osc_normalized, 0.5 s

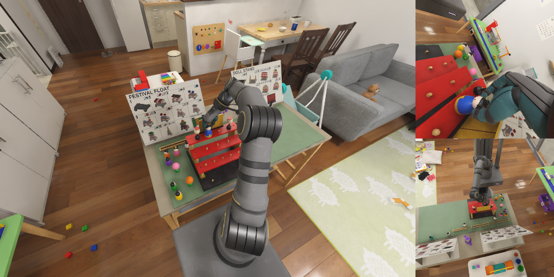R 498 -106 209, 23 3 -97, -18 98 -1, 14, tips 12 21 105, 13 57 105, 6 37 54. Base. Camera 11 125 728, 60 -28 -74, -42 -91 0

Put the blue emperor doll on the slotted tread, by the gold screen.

[0.006, 0.004, 0.195, 0.000, 0.000, 0.000, 0.51, 0.001, -0.023, 0.000, 0.000, 0.030, 0.001, 0.000, 0.000, 0.013, 0.000, 0.000, 0.000]
